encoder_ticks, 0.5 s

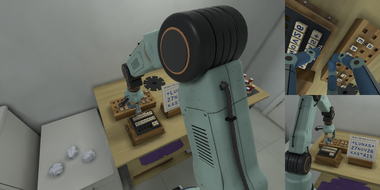R joints -4 23 105 -1 40 5, 481 31 127, 6 0 -100, 100 0 6, 18, tips 0 -36 146, 7 3 146, -7 3 146. Torso joints 275. Base. Camera 45 177 705, 63 -28 -73, -41 -91 0
2006,2313,3243,2033,2509,2100,18,0,-36,146,7,3,146,-7,3,146,275,0,0,2048

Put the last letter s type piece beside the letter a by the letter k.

1953,2463,2986,2017,2596,2160,16,0,-36,146,5,3,145,-5,3,146,275,0,0,2048
